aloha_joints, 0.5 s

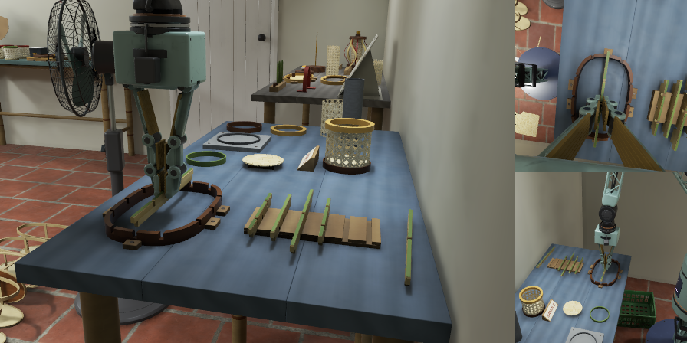R joints 0 36 136 -1 8 -88, 558 4 56, 0 0 -100, 100 -1 0, 5. Torso joints 146. Camera 856 -691 310, -19 93 -30, 98 21 2
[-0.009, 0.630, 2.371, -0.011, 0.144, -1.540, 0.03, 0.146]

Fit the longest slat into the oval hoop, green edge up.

[-0.008, 0.640, 2.373, -0.009, 0.131, -1.543, 0.00, 0.146]
